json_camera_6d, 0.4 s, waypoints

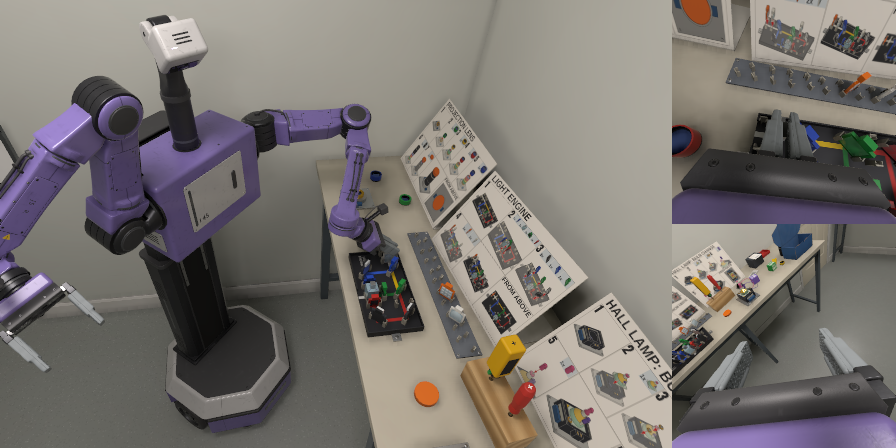R -459 203 737, 72 69 4, -56 63 -54, 94. L 173 74 1285, 73 41 55, 16 68 -71, 11. Base. Camera 1000, 5 -73 -69
{"right": {"position": [-0.459, 0.203, 0.737], "rotation": [0.399, -0.364, -0.842, -0.565, 0.626, -0.538], "gripper": 0.094}, "left": {"position": [0.173, 0.074, 1.285], "rotation": [0.666, -0.607, -0.434, 0.159, 0.683, -0.713], "gripper": 0.011}, "base": [0.000, 0.000, 0.000]}

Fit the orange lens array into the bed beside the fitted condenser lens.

{"right": {"position": [-0.458, 0.204, 0.736], "rotation": [0.400, -0.363, -0.842, -0.565, 0.626, -0.538], "gripper": 0.094}, "left": {"position": [0.172, 0.067, 1.280], "rotation": [0.672, -0.606, -0.426, 0.158, 0.679, -0.717], "gripper": 0.026}, "base": [0.000, 0.000, 0.000]}
